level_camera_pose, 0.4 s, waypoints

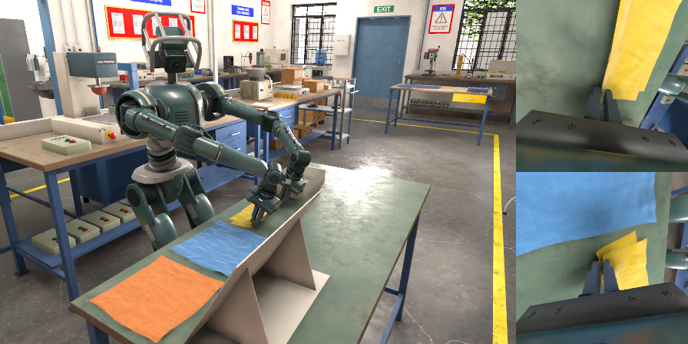R -4 597 1155, -28 94 19, -79 -34 51, 8. L 106 597 1332, -30 94 18, -78 -35 51, 8. Base. Camera 621, 0 33 94, 100 -1 0
R499649539472594519421466551008 L526649583470594518422465551008 B500500500

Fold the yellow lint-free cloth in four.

R500649538472594519421466551020 L527649582470594518422465551020
